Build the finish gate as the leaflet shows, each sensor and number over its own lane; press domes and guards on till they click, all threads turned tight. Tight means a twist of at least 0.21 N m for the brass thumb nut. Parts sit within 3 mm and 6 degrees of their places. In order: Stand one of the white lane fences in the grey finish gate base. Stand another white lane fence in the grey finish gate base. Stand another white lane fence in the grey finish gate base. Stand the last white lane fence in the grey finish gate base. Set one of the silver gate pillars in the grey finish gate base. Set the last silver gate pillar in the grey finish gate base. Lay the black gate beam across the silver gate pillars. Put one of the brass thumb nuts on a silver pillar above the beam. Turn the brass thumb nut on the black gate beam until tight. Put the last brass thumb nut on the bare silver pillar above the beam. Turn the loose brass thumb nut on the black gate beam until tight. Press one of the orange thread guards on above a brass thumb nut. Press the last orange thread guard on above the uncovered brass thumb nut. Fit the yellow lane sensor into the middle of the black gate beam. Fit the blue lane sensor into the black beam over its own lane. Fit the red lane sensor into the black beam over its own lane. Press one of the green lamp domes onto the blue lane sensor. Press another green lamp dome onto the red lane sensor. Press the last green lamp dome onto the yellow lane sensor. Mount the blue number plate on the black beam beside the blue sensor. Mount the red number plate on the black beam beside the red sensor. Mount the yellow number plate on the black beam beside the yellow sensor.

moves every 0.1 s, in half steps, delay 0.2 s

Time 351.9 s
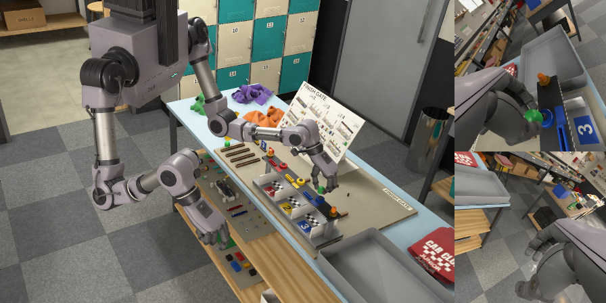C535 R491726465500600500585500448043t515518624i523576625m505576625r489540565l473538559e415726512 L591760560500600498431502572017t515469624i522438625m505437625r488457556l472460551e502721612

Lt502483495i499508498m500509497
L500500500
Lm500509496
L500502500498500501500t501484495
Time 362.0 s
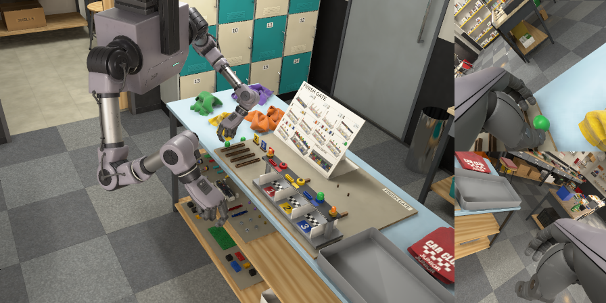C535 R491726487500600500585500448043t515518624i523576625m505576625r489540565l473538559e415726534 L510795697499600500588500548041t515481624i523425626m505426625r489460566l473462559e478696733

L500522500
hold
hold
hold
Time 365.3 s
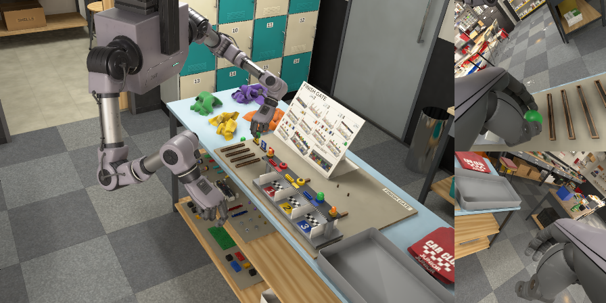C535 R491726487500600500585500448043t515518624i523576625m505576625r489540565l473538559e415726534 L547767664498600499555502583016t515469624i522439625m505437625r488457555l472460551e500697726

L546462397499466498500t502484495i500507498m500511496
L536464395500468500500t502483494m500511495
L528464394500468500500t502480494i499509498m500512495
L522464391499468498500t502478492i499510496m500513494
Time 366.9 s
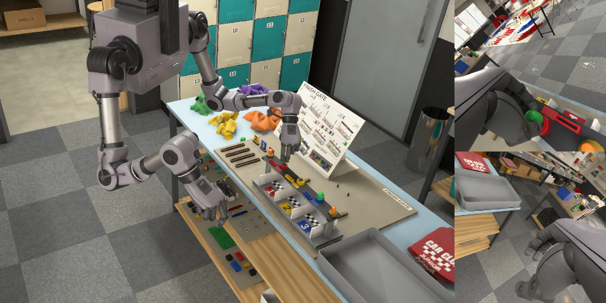C535 R491726487500600500585500448043t515518624i523576625m505576625r489540565l473538559e415726534 L563759611499600496503504600017t516470624i522438625m505437625r488457555l472460551e497728672

L502510499
L503512497502500499500
L504512499
L502514499
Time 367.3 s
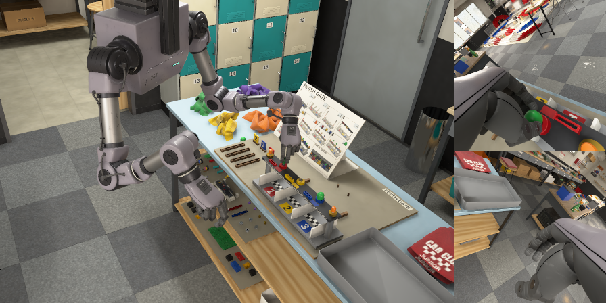C535 R491726487500600500585500448043t515518624i523576625m505576625r489540565l473538559e415726534 L563761611499600496503504600017t516470624i522438625m505437625r488457555l472460551e496728671

L500518500
L500518500
L500516500
L498520501t501476491i499511496m500513494
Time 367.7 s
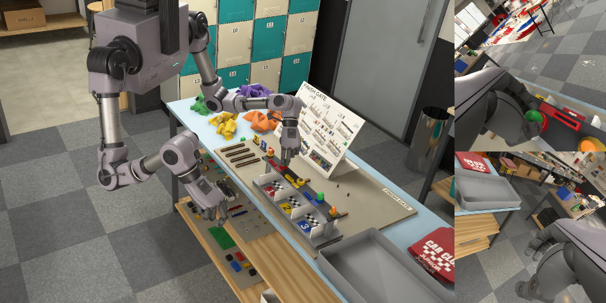C535 R491726487500600500585500448043t515518624i523576625m505576625r489540565l473538559e415726534 L563764611499600497503503600017t516470624i522438625m505437625r488457555l472460551e496728670

L498520501t501472490i499513496m500515494
L498520501t503467486i499517494m500517493
L498518501t503465484i499518493m500518492
L498510501t503466485i499517493m500517492
L498500501t503467486i499516494m500516493
L498492501t503469487
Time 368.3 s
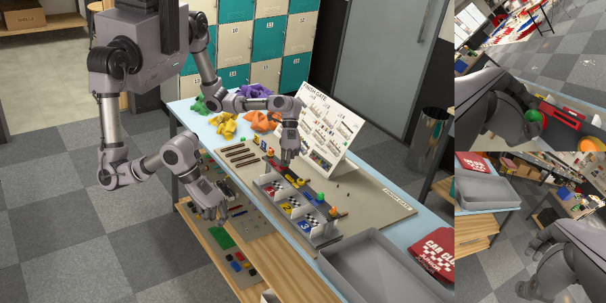C535 R491726487500600500585500448043t515518624i523576625m505576625r489540565l473538559e415726534 L564764611500600497503503600016t516469624i522439625m505438625r488457555l472460551e496728670

L500486500t502471488i499514495m500515493
L501486502t502478492i499511496m500512495r500499500l500499500
Lt501484495i499508497m500509496
Lt501485496i499507498
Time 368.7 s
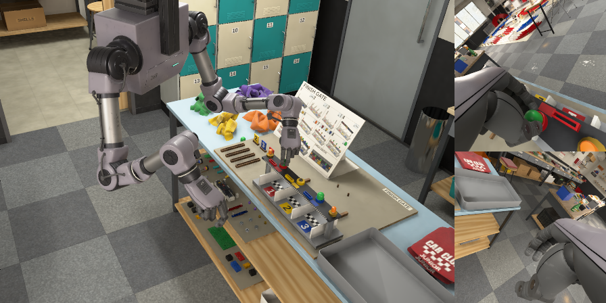C535 R491726487500600500585500448043t515518624i523576625m505576625r489540565l473538559e415726534 L563762611499600497503503600016t516469624i522439625m505437625r488457555l472460551e496728671

Lt501486496m500508497
Li499506498
Lt502483495i499507498
L500508500t502482494m500509496
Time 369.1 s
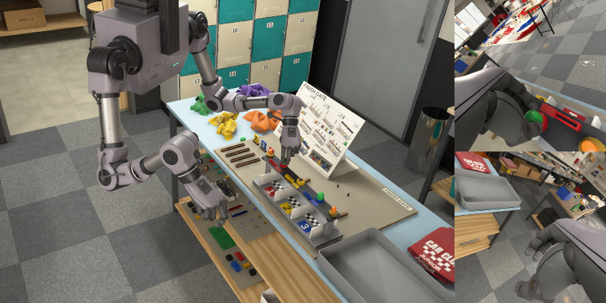C535 R491726487500600500585500448043t515518624i523576625m505576625r489540565l473538559e415726534 L563762611499600497503503600018t516471624i522439625m505437625r488456555l472459551e496728671

L500514500t502481494i499508497m500510496
L499510498i499509497
hold
L500500500t502480494
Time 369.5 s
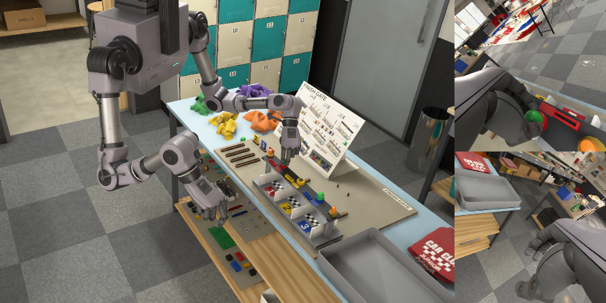C535 R491726487500600500585500448043t515518624i523576625m505576625r489540565l473538559e415726534 L563764611499600497503503600017t516470624i522439625m505437625r488456555l472459551e496728671

hold
Lt501485496i499507498m500508497
Lt500495499i500502499m500503499
Lt500501500i500500499m500499500
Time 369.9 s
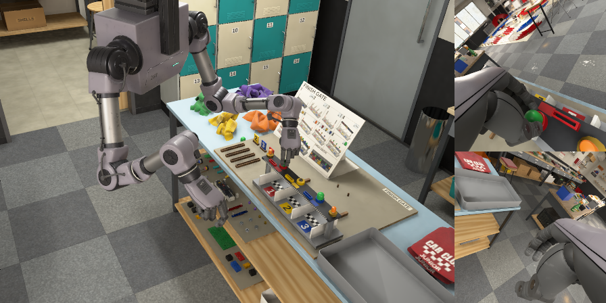C535 R491726487500600500585500448043t515518624i523576625m505576625r489540565l473538559e415726534 L563764611499600497503503600018t516470624i522438625m505437625r488456555l472459551e496728671

Li500499500
Lt500501500m500499500
Li500499501m500499500
Lt500503500i500497500m500497500
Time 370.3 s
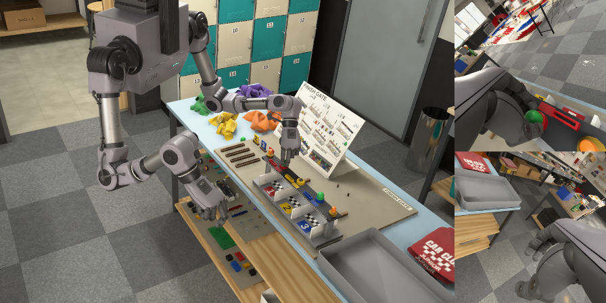C535 R491726487500600500585500448043t515518624i523576625m505576625r489540565l473538559e415726534 L563764611499600497503503600022t516472624i522437625m505435626r488456555l472459551e496728671

Lt500507500i501491500m500492500r500501503l500501502
Lt499510500i501490500m500491500r500501505l500501504
Lt499506500r500501505l500501504
Lr500501505l500501505
Lr500501504
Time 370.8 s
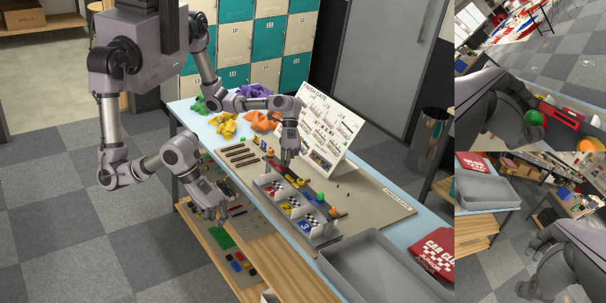C535 R491726487500600500585500448043t515518624i523576625m505576625r489540565l473538559e415726534 L563764611499600497503503600038t515480624i523428626m505427626r488457559l472460554e496728671

L500496500r500502504l500501503
L500474500r500502503l500501502
L500450500r500501502l500501502
L502442499
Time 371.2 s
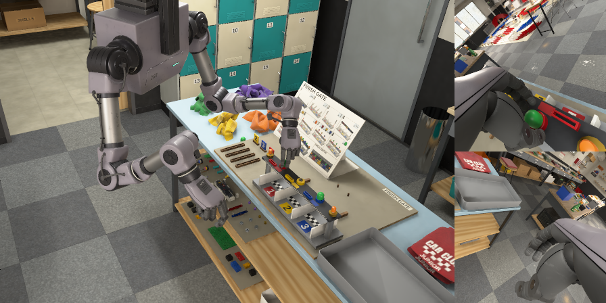C535 R491726487500600500585500448043t515518624i523576625m505576625r489540565l473538559e415726534 L563762611499600497503503600041t515481624i523426626m505426626r489460565l473462558e496728671

L500448500
L500468500
L500488500
hold
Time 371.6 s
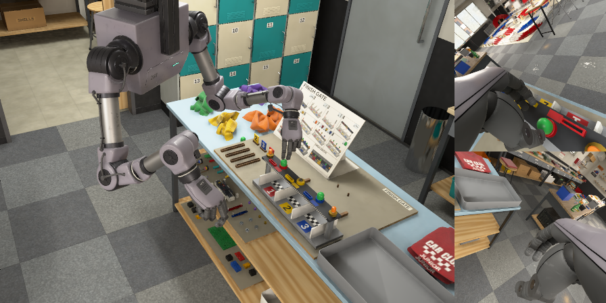C535 R491726487500600500585500448043t515518624i523576625m505576625r489540565l473538559e415726534 L563751611500600497503503600041t515481624i523426626m505425626r489460566l473462560e499727672

hold
hold
B492504500
B478512500
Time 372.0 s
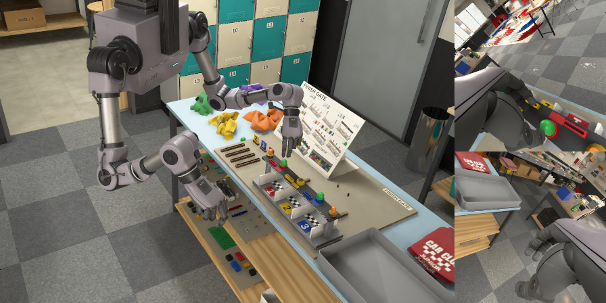C535 R491726487500600500585500448043t515518624i523576625m505576625r489540565l473538559e415726534 L563751611499600497503503600041t515481624i523426626m505425626r489460566l473462560e499727672

B467519500
B463521501
B467519501
B480512500
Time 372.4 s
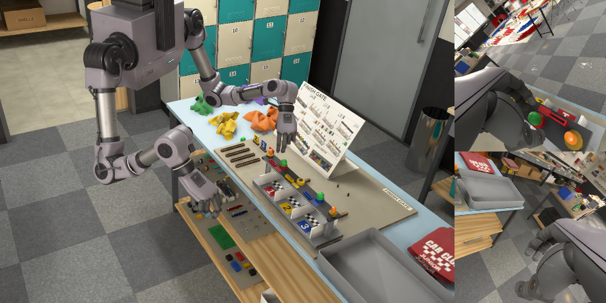C535 R483726501500600500585500448043t515518624i523576625m505576625r489540565l473538559e408726546 L556751625499600497503503600041t515481624i523426626m505425626r489460566l473462560e493727684

hold
L505498493500500500500
hold
hold
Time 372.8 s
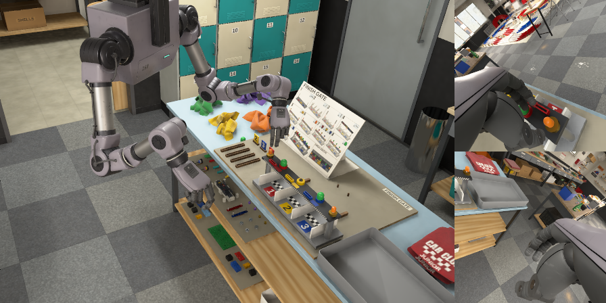C535 R482726504500600500585500448043t515518624i523576625m505576625r489540565l473538559e405726551 L554751628499600497503503600041t515481624i523426626m505425626r489460566l473462560e490727689

hold
hold
L491508532500514500500
L482516565500528500500
L478520590502538499500
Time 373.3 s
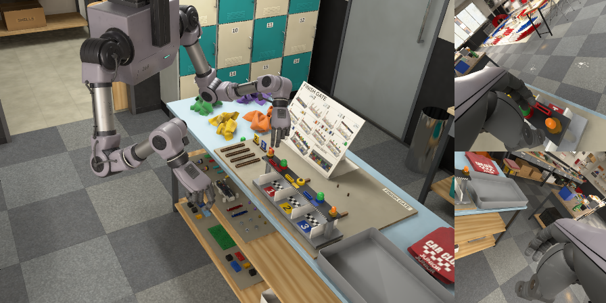C535 R482726504500600500585500448043t515518624i523576625m505576625r489540565l473538559e405726551 L554751628499600497505503600041t515481624i523426626m505425626r489460566l473462560e490726692

L473522597500544500500
L469526605501548502500
L471526607501548502500
L472526606500548500500
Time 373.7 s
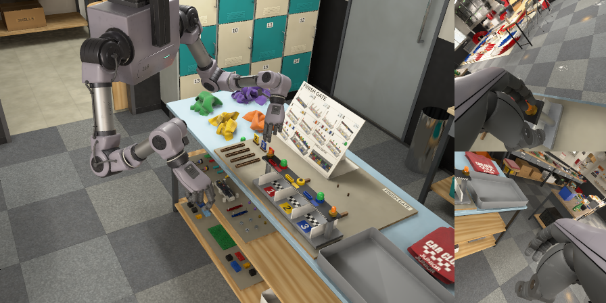C535 R482726504500600500585500448043t515518624i523576625m505576625r489540565l473538559e405726551 L548757651499600499538502593041t515481624i523426626m505425626r489460566l473462560e492718715

L471526604500546500500
L469526608501548502500
L471524607501546502500
L472524603500546500500
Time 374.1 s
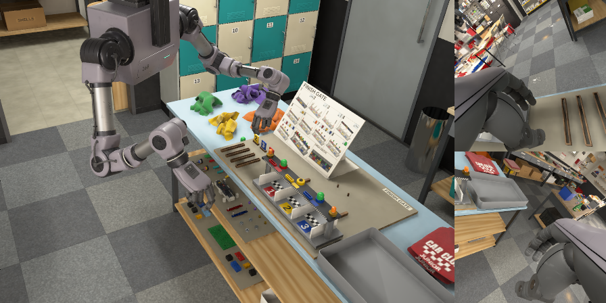C535 R482726504500600500585500448043t515518624i523576625m505576625r489540565l473538559e405726551 L542761671499600499564501577041t515481624i523426626m505425626r489460566l473462560e493706732

L471526607502548499500
L471526604502546499500
L471528604502546499500
L475540590502540499500
